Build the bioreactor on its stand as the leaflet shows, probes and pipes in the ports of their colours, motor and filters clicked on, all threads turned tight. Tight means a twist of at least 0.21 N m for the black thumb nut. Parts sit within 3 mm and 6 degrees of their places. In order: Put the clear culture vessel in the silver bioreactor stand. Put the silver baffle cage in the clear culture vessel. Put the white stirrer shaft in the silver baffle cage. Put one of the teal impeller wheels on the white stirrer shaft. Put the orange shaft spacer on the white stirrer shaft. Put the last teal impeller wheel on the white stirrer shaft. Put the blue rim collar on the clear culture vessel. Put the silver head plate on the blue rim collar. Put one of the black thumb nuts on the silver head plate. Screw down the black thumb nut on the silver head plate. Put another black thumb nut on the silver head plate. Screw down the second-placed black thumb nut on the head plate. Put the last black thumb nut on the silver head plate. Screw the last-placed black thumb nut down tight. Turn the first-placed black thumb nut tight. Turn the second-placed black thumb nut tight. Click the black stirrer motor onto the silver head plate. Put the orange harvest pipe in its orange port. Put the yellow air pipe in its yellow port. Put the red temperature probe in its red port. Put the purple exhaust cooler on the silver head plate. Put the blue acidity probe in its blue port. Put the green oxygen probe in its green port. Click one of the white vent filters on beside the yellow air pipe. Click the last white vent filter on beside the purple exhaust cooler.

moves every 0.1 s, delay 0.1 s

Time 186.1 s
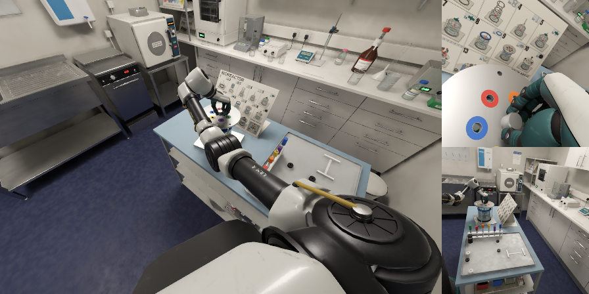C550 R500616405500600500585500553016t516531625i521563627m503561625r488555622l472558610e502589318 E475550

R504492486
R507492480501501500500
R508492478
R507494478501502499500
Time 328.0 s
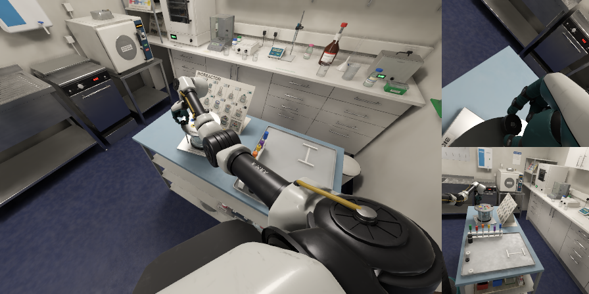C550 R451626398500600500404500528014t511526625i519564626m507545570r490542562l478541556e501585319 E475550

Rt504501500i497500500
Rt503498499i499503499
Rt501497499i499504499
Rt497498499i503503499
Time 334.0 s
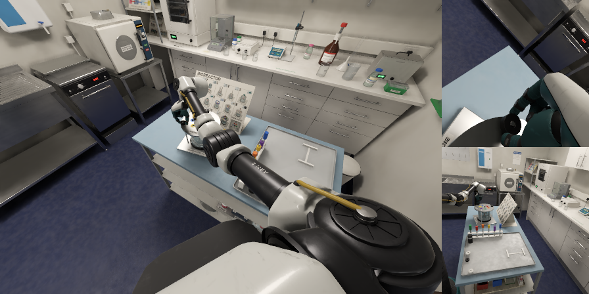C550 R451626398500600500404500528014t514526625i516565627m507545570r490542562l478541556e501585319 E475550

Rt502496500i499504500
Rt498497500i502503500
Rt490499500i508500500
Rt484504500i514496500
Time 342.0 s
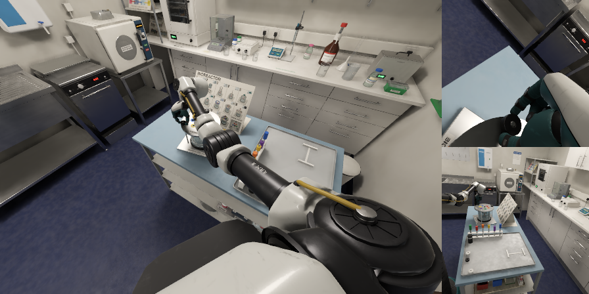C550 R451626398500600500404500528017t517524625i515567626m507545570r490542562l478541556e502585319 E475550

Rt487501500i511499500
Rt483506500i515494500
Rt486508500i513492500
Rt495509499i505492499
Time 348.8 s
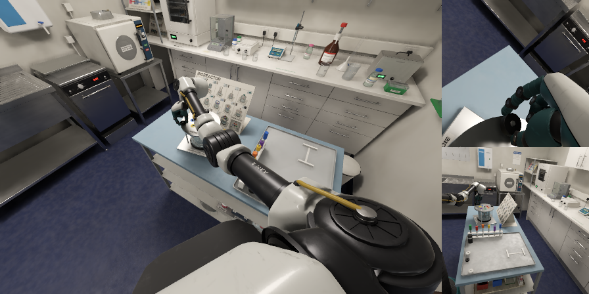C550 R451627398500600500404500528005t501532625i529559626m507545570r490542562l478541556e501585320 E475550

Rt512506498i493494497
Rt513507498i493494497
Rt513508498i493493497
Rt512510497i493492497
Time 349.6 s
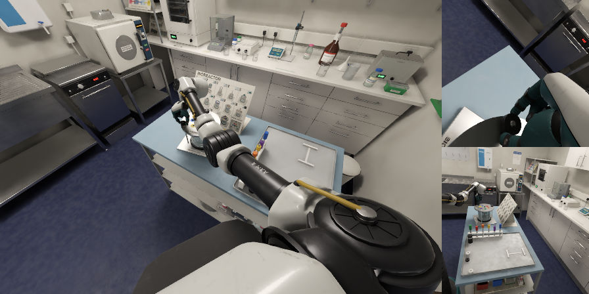C550 R451627398500600500404500528016t515525625i515566626m507545570r490542562l478541556e502585319 E475550

Rt499497499i501503499
Rt492499500i508501500
Rt485503500i514496500
Rt483508500i515492500
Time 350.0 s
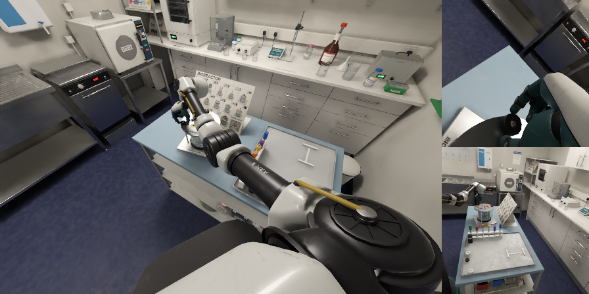C550 R451627398500600500404500528020t511522625i520569626m507545570r490542562l478541556e502585320 E475550

Rt489509500i509492500
Rt499510499i502492499
Rt506511499i495490498
Rt509510499i494489498
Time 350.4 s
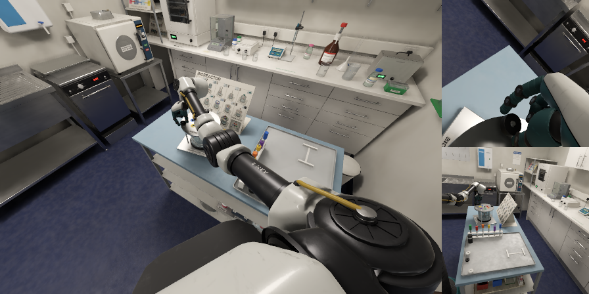C550 R451627398500600500404500528005t499532625i531559626m507545570r490542562l478541556e501585320 E475550

Rt509506500i495493498
Rt510505500i495494498
Rt510505499i494494497
Rt511506498i493494497
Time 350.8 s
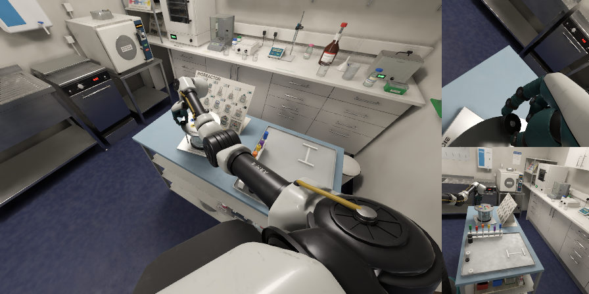C550 R451627398500600500404500528006t501531625i528559626m507545570r490542562l478541556e501585319 E475550

Rt512507498i493494497
Rt512508498i493494497
Rt512509498i494492497
Rt511510497i496491497
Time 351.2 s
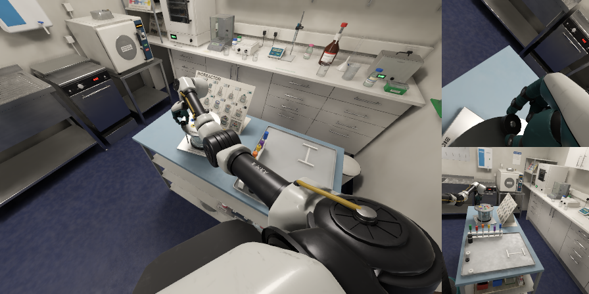C550 R451627398500600500404500528012t509527625i520563626m507545570r490542562l478541556e502585319 E475550

hold
Rt504499500i498502500
Rt503496500i499505500
Rt501496500
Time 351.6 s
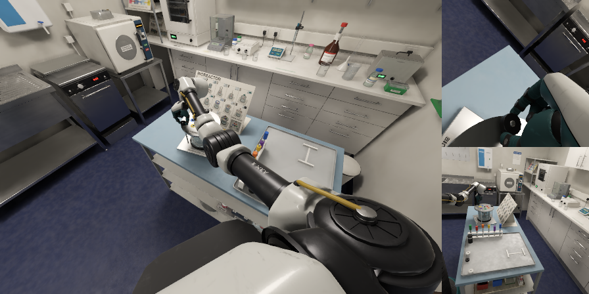C550 R451627398500600500404500528015t515525625i515566626m507545570r490542562l478541556e502585319 E475550

Rt495498500i504502500
Rt487501500i511499500
Rt483506500i515494500
Rt486508500i513493500
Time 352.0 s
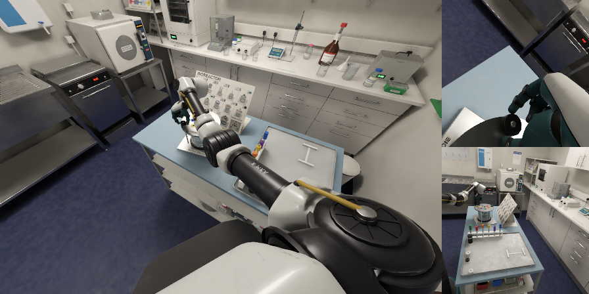C550 R451627398500600500404500528018t507523625i523568626m507545570r490542562l478541556e501585320 E475550

Rt495509499i505492499
Rt504510499i498491498
Rt509511499i494489498
Rt509506500
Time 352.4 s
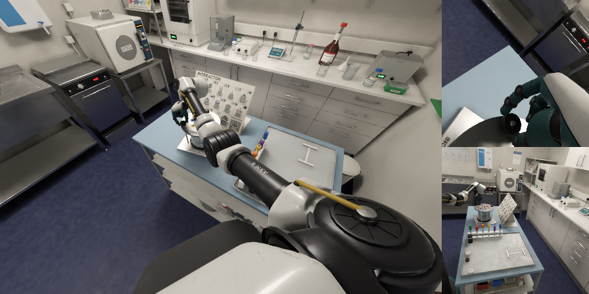C550 R451627398500600500404500528003t500533624i530558625m507545570r490542562l478541556e502585319 E475550

Rt509505500i495494498
Rt509505500i494494498
Rt510505499i493495497
Rt511506498i493495497
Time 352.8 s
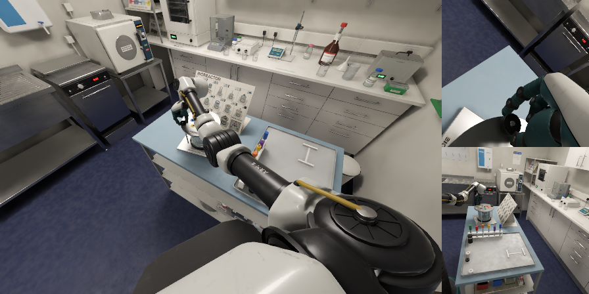C550 R451626398500600500404500528006t502531625i527559626m507545570r490542562l478541556e502585320 E475550

Rt512507498i493494497
Rt513508498i494493498
Rt512509498i495492498
Rt510511497
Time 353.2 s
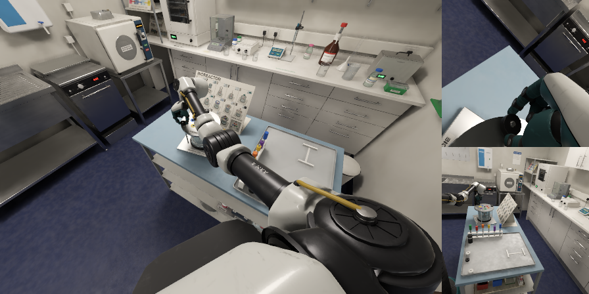C550 R451627398500600500404500528013t510527625i518564626m507545570r490542562l478541556e502585319 E475550

Rt505500500i497500500
Rt503497500i498503500
Rt503496500i499504500
Rt498497499i502503499
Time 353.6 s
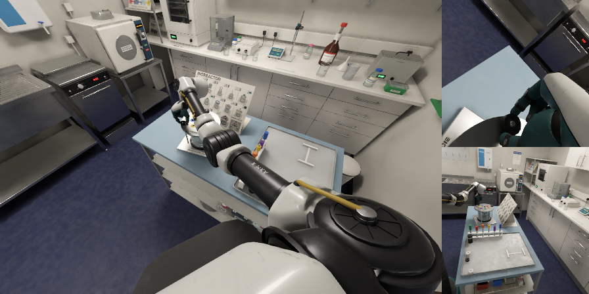C550 R451627398500600500404500528016t516524625i515567627m507545570r490542562l478541556e502585319 E475550

Rt491499499i509501499
Rt484504500i514496500
Rt484508500i515493500
Rt491509500i509492500
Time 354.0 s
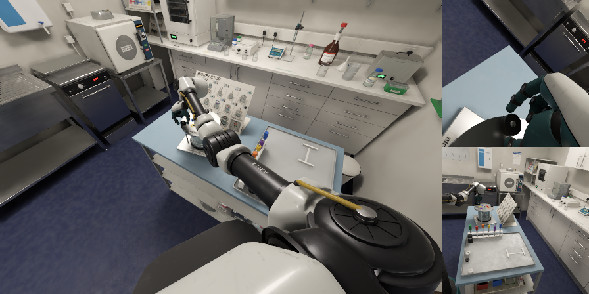C550 R451627398500600500404500528016t504524625i527566626m507545570r490542562l478541556e501585320 E475550

Rt500510500i500491499
Rt506510500i494490498
Rt508510499i493490497
R499499498t509506500i495493498
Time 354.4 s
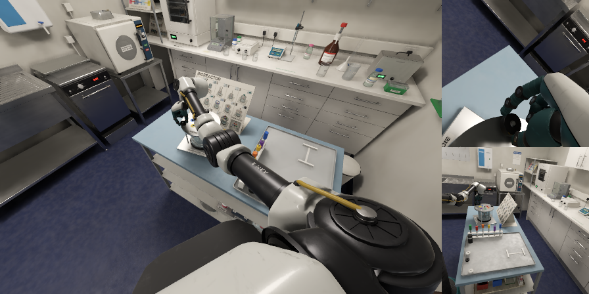C550 R451627398500600500404500528004t500532625i529558626m507545570r490542562l478541556e501585320 E475550

Ri495494498
Rt511505499i495494498
Rt512506498i494494497
Rt512507498i493494497
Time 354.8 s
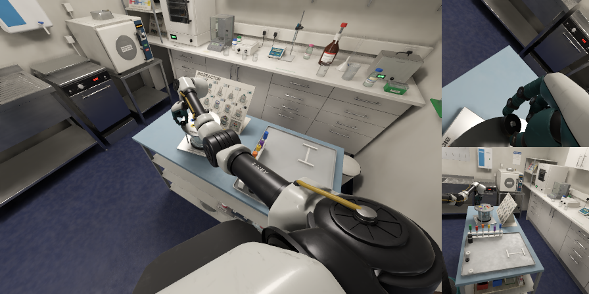C550 R451627398500600500404500528007t502530625i526560626m507545570r490542562l478541556e501585320 E475550

Rt513508498i493494497
R500498498t513509498i494492498
Rt511511497i495491497
Rt509511497
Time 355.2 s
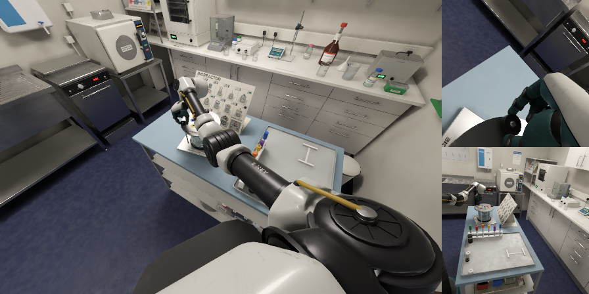C550 R451627398500600500404500528014t511526625i518564626m507545570r490542562l478541556e501585319 E475550

Rt505499500i498502500
Rt503497500i499504500
Rt500497500i500504500
Rt493498500i506502500
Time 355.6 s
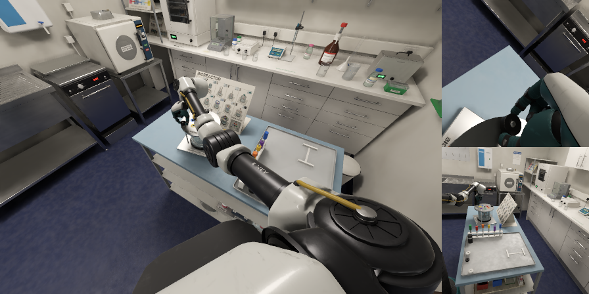C550 R451627398500600500404500528017t517524625i515567626m507545570r490542562l478541556e502585319 E475550

Rt486502500i513498500
Rt484507500i516493500
Rt488509499i511492499
Rt496509499i503492499
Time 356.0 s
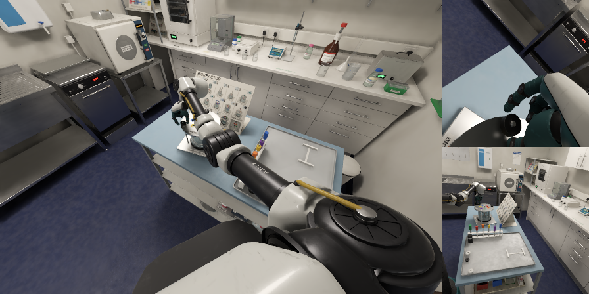C550 R451627398500600500404500528013t501526625i530564626m507545570r490542562l478541556e501585319 E475550

Rt504510499i496491498
Rt508510500i494489498
Rt509507500i495493498
Rt509507500
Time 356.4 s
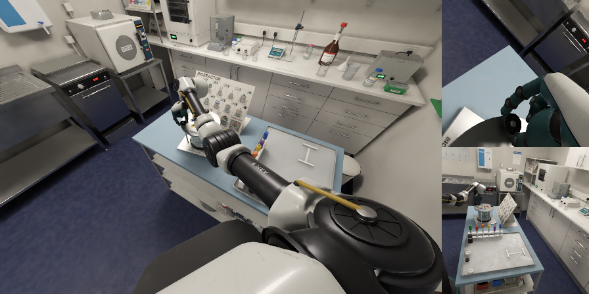C550 R451627398500600500404500528005t500532625i530558626m507545570r490542562l478541556e501585320 E475550

Rt510506499i495494497
Rt511506499i494494498
Rt512507498i493494497
Rt512508498i492494497
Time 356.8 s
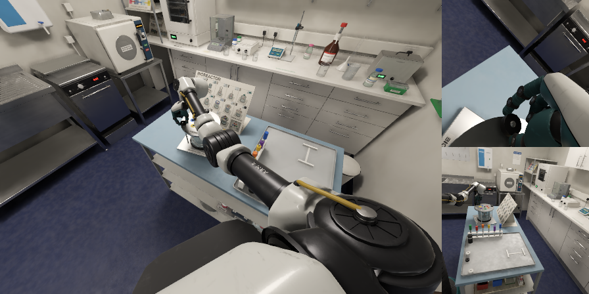C550 R451627398500600500404500528009t503529625i526561626m507545570r490542562l478541556e501585320 E475550

Rt512509498i493493497
Rt511510497i494492497
Rt509511497
Rt504501499i498501500
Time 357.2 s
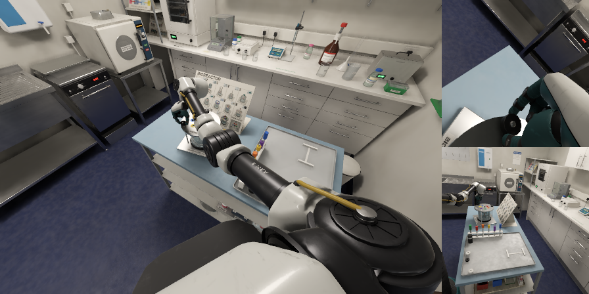C550 R451627398500600500404500528014t513525625i517564626m507545570r490542562l478541556e501585319 E475550

Rt502497500i499504500
Rt501497500i500504500
Rt497498500i504502500
Rt489501500i510499500
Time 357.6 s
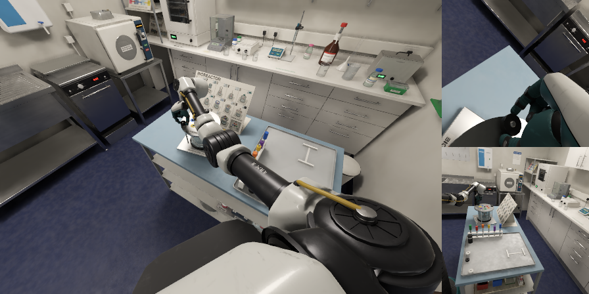C550 R451627398500600500404500528019t515523625i516568626m507545570r490542562l478541556e501585319 E475550

Rt484505500i514495500
Rt486508500i513493500
Rt494509500i506492500
Rt502510500i498491499
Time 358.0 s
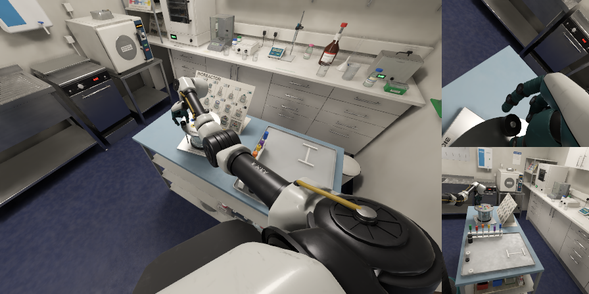C550 R451627398500600500404500528011t498528625i532563626m507545570r490542562l478541556e501585319 E475550

Rt508511499i494489498
Rt510508500i494492498
hold
Rt509506500i496494498
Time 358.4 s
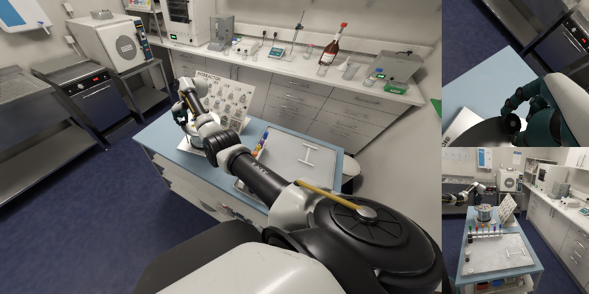C550 R451627398500600500404500528004t500532625i529558626m507545570r490542562l478541556e501585319 E475550

hold
Ri496494497
Rt508507499
Rt509507499
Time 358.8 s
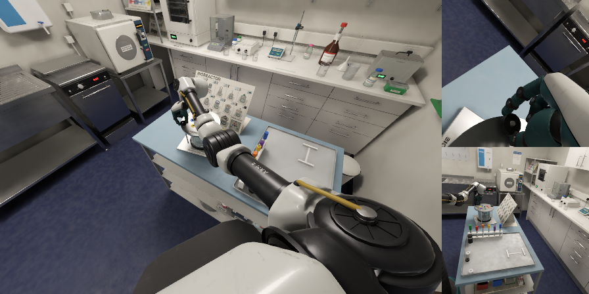C550 R451627398500600500404500528006t502530625i528559626m507545570r490542562l478541556e501585319 E475550

Ri496493498
hold
Rt506510498
Rt503507499i499495498
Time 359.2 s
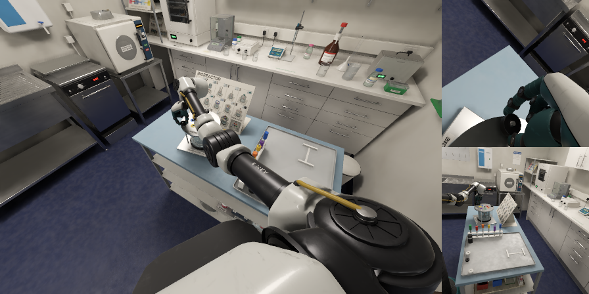C550 R451627398500600500404500528008t504529625i526560626m507545570r490542562l478541556e501585319 E475550

Rt499500499i502501499
Rt497497500i503504500
Rt500496500i501505500
Rt505495500i496506500
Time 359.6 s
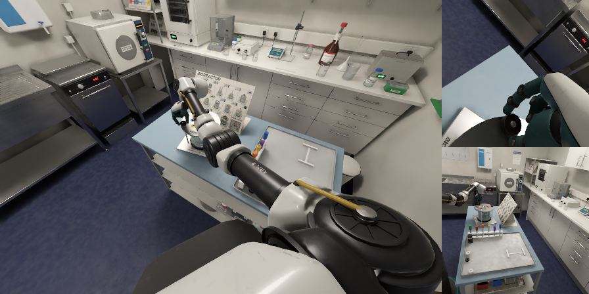C550 R451627398500600500404500528012t501527625i528563626m507545570r490542562l478541556e501585319 E475550

Rt510495500i491505500
Rt512497500i489504500
Rt499501500i501500500
Rt501501500i498501500m500499503r500500502l500500501
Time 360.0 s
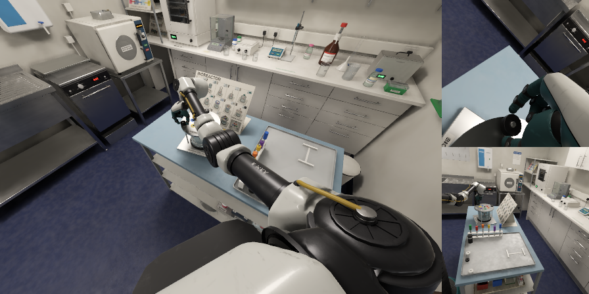C550 R451627398500600500404500528019t513522625i518569626m507545570r490542562l478541556e501585319 E475550

Rt503500500i497502500m499499504r500498504l500500502
Rt506500500
Rt503496500i497504500r500500502
Rm500500501r500500501l501498502
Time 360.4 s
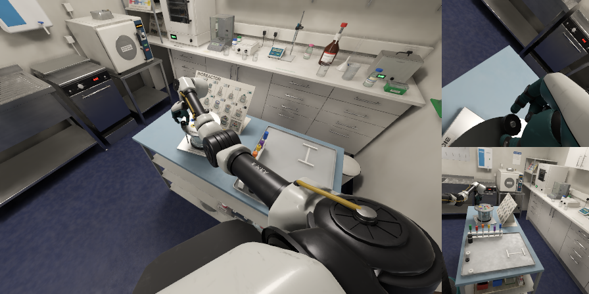C550 R451627398500600500404500528019t515523625i516571626m506544574r490540566l478541557e501585319 E475550

hold
hold
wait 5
R500488498t501497500i500503500
R501478497500499500500
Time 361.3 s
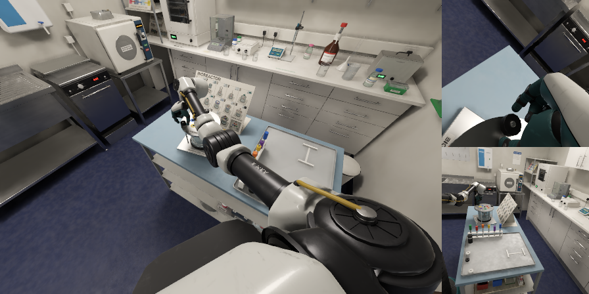C550 R451627398500600500404500528024t515520625i515573626m506544574r490540566l479539559e501585319 E475550

R510473490500496500500t500498500
R521478480500493500500
R531489471500491500500
R535498467499489500500
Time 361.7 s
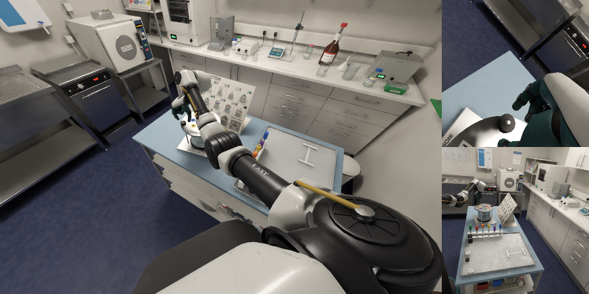C550 R455618395500600501403500523028t515517625i515576626m506544574r490540566l479539559e504589319 E475550

R535505468499489499500
R530505472499490499500
R525505476499491499500
R521504480499493500500
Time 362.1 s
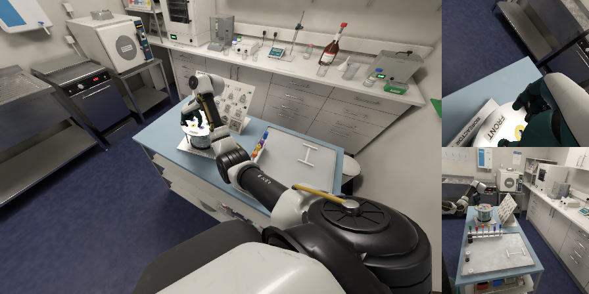C550 R468619383500600501400500509028t515517625i515576626m506544574r490540566l479539559e512602314 E475550

R517503484499494500500
R512502488499496500500
R506500493
R502499496500499500500
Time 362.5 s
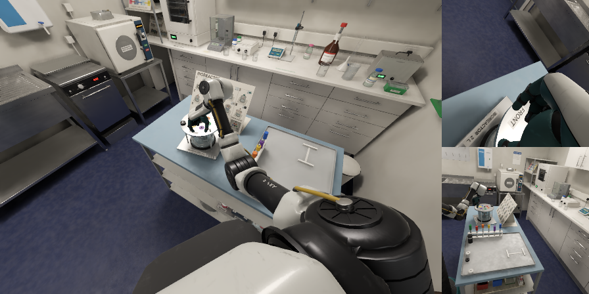C550 R476621377500600500400500501028t515517625i515576626m506544574r490540566l479539559e518608312 E475550

hold
hold
hold
B500500497
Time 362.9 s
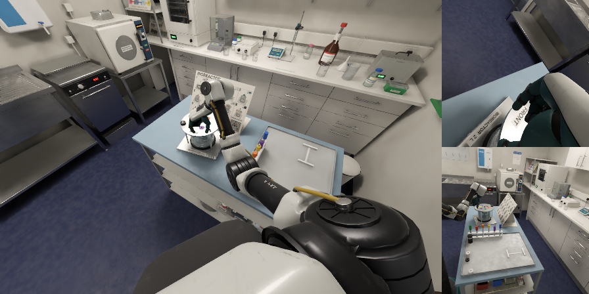C550 R476621376500600500400500500028t515517625i515576626m506544574r490540566l479539559e519608311 E475550

B500500488
B500500475
B500500462
B500500450
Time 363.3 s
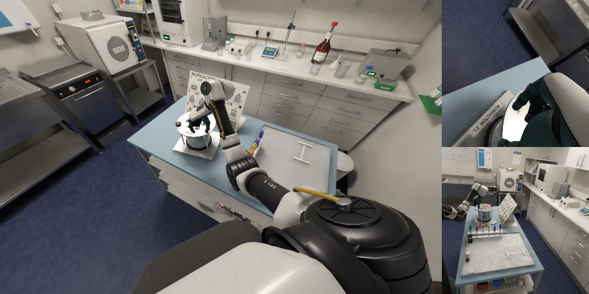C550 R476621376500600500400500500028t515517625i515576626m506544574r490540566l479539559e518608312 E475550

B500500440
B500500432
B500500426
B500500425
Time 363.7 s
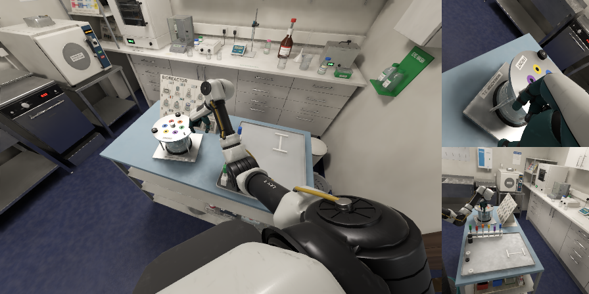C550 R476621376500600500400500500028t515517625i515576626m506544574r490540566l479539559e517608312 E475550

B500500425
B500500425
B500500431
B500500439
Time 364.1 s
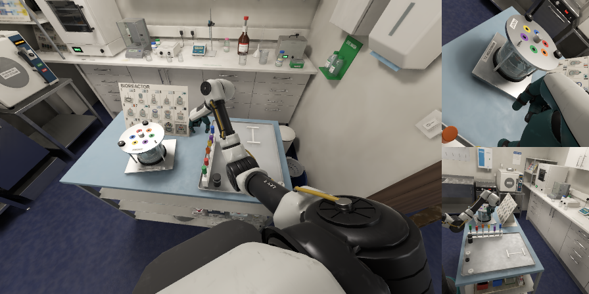C550 R476621376500600500400500500028t515517625i515576626m506544574r490540566l479539559e517608312 E475550

B500500448
B500500460
B500500472
B500500485
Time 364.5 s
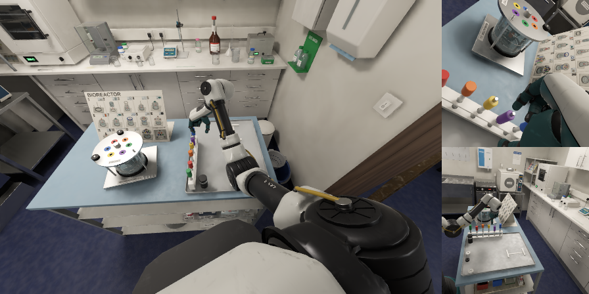C550 R476621376500600500400500500028t515517625i515576626m506544574r490540566l479539559e518608312 E475550

hold
hold
R501499498 B500500500
R507503493500498500500
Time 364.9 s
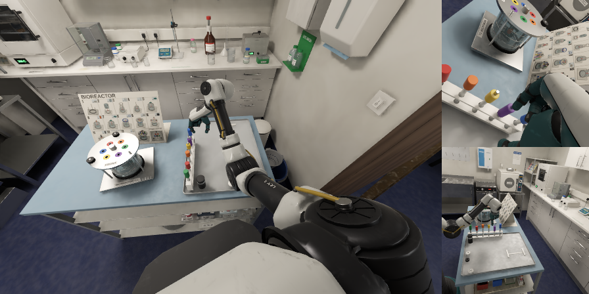C550 R476621376500600500400500500028t515517625i515576626m506544574r490540566l479539559e519608311 E475550

R515508486500496500500
R523514479500493500500
R529518474500491500500
R535522469500489500500
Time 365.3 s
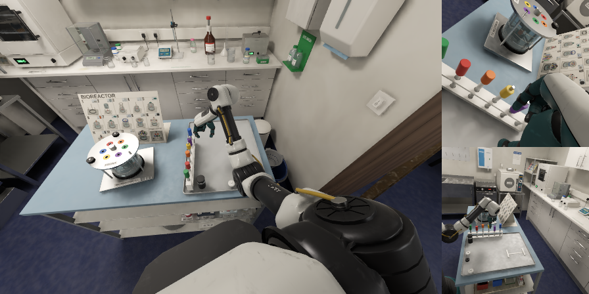C550 R483626370500600500400500493028t515517625i515576626m506544574r490540566l479539559e525612309 E475550

R538524466500488500500
R540525465500488500500
R540526465499488500500
R540526465499488500500
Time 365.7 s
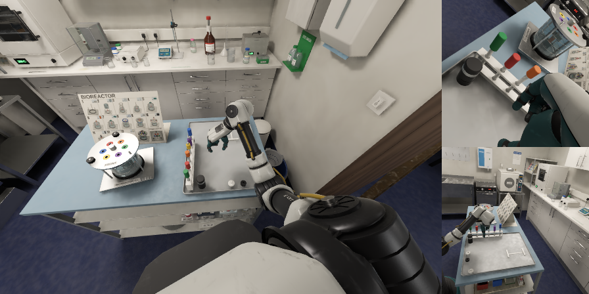C550 R499636358500600501403500477028t515517625i515576626m506544574r490540566l479539559e543621300 E475550

R539526465499488500500
R537523468500489500500
R534521470500490500500
R530519474499491500500
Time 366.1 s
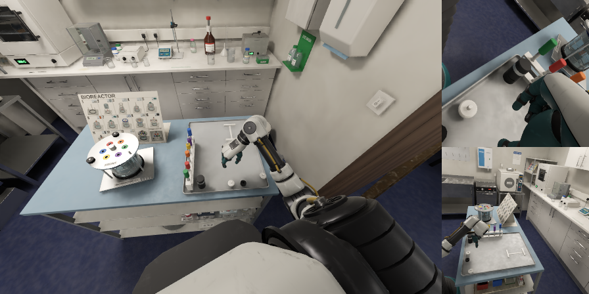C550 R514646344500600501408500462028t515517625i515576626m506544574r490540566l479539559e566622290 E475550

R526517477499491500500
R521514481499493500500
R518512483500494500500
R514509487500496500500
